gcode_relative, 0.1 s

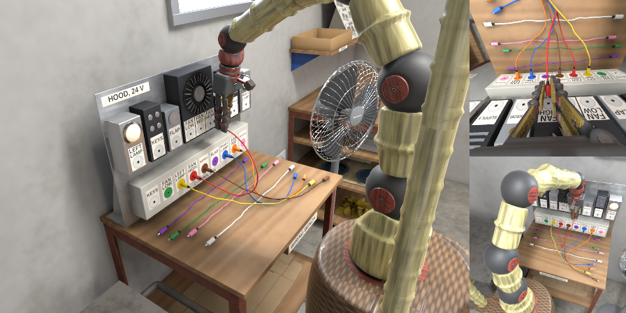R 606 -150 234, 19 0 -98, 1 100 0, 11. Camera -63 692 679, 53 -71 -47, -81 -58 -4

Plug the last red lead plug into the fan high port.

G91 G1 X1.7 Y0.2 Z-0.1 A0.0 B0.0 C0.0 S0.4
